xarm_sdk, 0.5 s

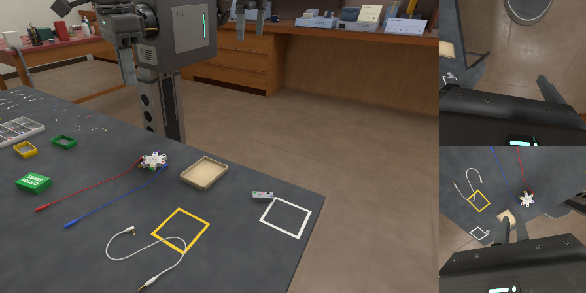R 442 -547 276, 0 0 -100, -95 32 0, 14. L 451 -73 303, 0 0 -100, 0 100 0, 110. Camera 900 -854 440, -50 68 -54, 81 59 0
right.set_servo_cartesian([442.1, -547.4, 276.4, 179.9, 0.2, -108.8])
right.set_gripper_position(107)
left.set_servo_cartesian([451.4, -72.7, 303.4, 180.0, 0.0, -180.0])
left.set_gripper_position(850)

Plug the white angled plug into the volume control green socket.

right.set_servo_cartesian([469.2, -595.2, 258.7, 180.2, -0.2, -52.8])
left.set_servo_cartesian([451.6, -72.7, 303.3, 180.0, 0.0, -180.0])
